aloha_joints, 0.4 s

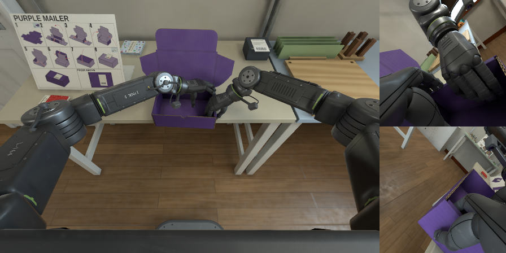R joints 71 37 -87 79 112 -59 -67, 523 -100 851, 0 2 -100, -12 99 2, 4, tips 13 36 103, 17 54 106, 4 52 104, -10 50 102, -23 50 92. L joints 67 24 -82 76 -80 29 144, 585 -55 890, 14 -35 -93, -34 86 -38, 81, tips 13 10 103, 17 -85 105, 3 -88 106, -10 -89 102, -24 -87 86. Torso joints 713. Base. Head 0 55. Camera 124 -1 1372, 57 0 -82, 0 -100 0
[1.162, 0.412, -1.428, 1.331, -1.405, 0.498, 2.521, 1.00, 0.013, 0.010, 0.103, 0.017, -0.085, 0.105, 0.003, -0.088, 0.106, -0.010, -0.089, 0.102, -0.024, -0.087, 0.086, 1.241, 0.644, -1.524, 1.379, 1.958, -1.032, -1.168, 0.05, 0.013, 0.036, 0.103, 0.017, 0.054, 0.106, 0.004, 0.052, 0.104, -0.010, 0.050, 0.102, -0.023, 0.050, 0.092, 0.713, 0.000, 0.000, 0.000, 0.003, 0.968]

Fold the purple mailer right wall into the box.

[1.301, 0.514, -1.468, 1.437, -1.409, 0.683, 2.628, 0.98, 0.013, 0.010, 0.104, 0.017, -0.086, 0.105, 0.003, -0.082, 0.106, -0.010, -0.090, 0.102, -0.024, -0.087, 0.086, 1.245, 0.652, -1.523, 1.392, 1.955, -1.031, -1.161, 0.00, 0.014, 0.055, 0.094, 0.017, 0.042, 0.102, 0.004, 0.044, 0.101, -0.010, 0.047, 0.101, -0.023, 0.049, 0.092, 0.714, 0.000, 0.000, 0.000, 0.003, 0.968]
